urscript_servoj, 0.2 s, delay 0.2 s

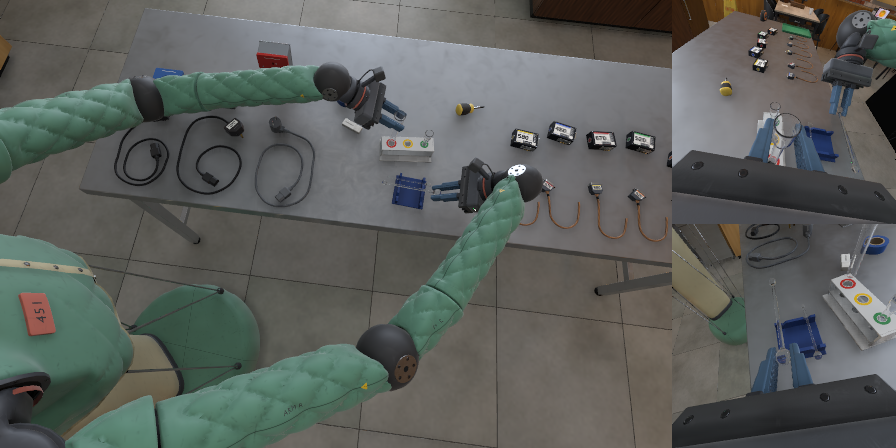R joints 61 22 -51 45 -82 108 -111, 929 -213 87, -49 57 -66, 76 65 0, 17. L joints 46 24 -48 89 -123 44 -10, 953 -13 160, 56 -67 -49, -77 -64 0, 28. Torso joints 751. Camera 474 -334 995, 20 23 -95, 79 -61 2
servoj([1.0680, 0.3905, -0.8984, 0.7806, -1.4313, 1.8878, -1.9293]) # right
rq_move(215) # right
servoj([0.8005, 0.4263, -0.8317, 1.5461, -2.1510, 0.7675, -0.1698]) # left
rq_move(190) # left
set_torso([0.751])

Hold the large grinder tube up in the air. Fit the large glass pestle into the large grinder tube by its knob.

servoj([1.0731, 0.3919, -0.8958, 0.7841, -1.4262, 1.8946, -1.9208]) # right
rq_move(255) # right
servoj([0.8059, 0.4271, -0.8296, 1.5506, -2.1503, 0.7741, -0.1648]) # left
rq_move(199) # left
